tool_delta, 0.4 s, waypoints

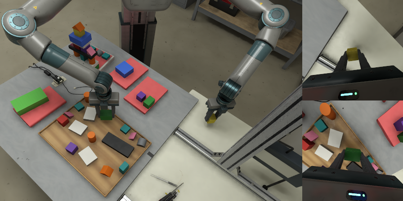R -123 935 536, 0 100 0, 100 0 6, 57. L 427 948 558, 1 100 0, 99 0 16, 38. Base. Camera 1015, 9 82 56, 99 -11 0

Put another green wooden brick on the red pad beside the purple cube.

R601579477500500444490 L500500500500500500462 B500500500
